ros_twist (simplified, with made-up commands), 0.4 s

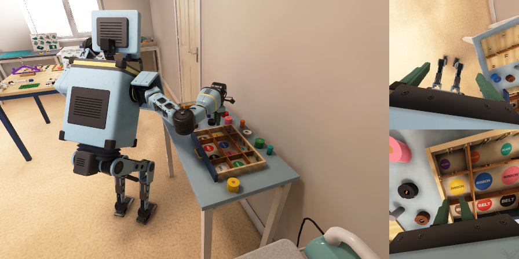R 179 -624 98, -1 0 -100, -81 -59 1, 24. L 366 16 303, 0 0 -100, 0 -100 0, 110. Base. Camera -846 -826 720, 80 27 -54, 31 -95 -2

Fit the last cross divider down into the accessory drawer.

right_twist: {linear: {x: 0.196, y: 0.126, z: 0.002}, angular: {x: -0.02, y: -0.02, z: 0.00}}
right_gripper: {position: 0.024}
left_twist: {linear: {x: 0.000, y: 0.000, z: 0.000}, angular: {x: 0.00, y: 0.00, z: 0.00}}
left_gripper: {position: 0.110}
cmd_vel: {linear: {x: 0.000, y: 0.000}, angular: {z: 0.000}}
